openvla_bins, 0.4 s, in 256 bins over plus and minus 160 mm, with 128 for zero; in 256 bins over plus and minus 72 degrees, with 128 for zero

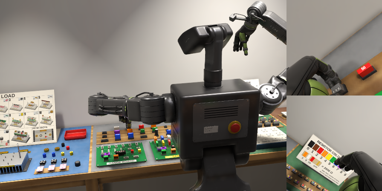R 477 -217 1502, 4 95 31, -13 -30 94, 96, tips 15 -12 123, 21 106 124, 4 106 125, -13 107 122, -28 104 102. L -83 183 1786, 3 93 36, 13 35 -93, 10, tips 15 -34 124, 23 -59 125, 6 -59 125, -10 -40 64, -21 -40 57. Base. Camera 753, -5 -95 -31

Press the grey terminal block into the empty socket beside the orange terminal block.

128 128 128 128 128 128 255 128 128 128 128 128 128 128 128 128 128 128 128 128 128 128 127 113 120 128 131 129 0 128 128 128 128 129 128 128 129 128 128 128 125 128 128 126 128 128 128
